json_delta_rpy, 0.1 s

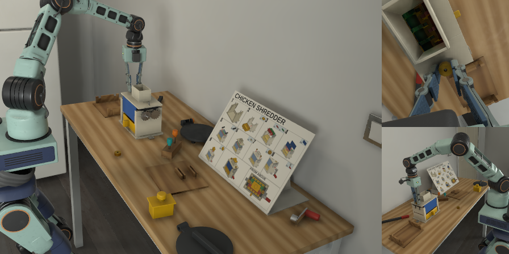R 530 253 170, -1 0 -100, -98 20 1, 24. Base. Camera -181 -1383 827, 48 77 -43, 86 -50 7

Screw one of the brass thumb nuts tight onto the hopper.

{"arm": {"rotation": {"roll": 0.1, "pitch": -0.1, "yaw": -12.3}, "grip": 0.00}}
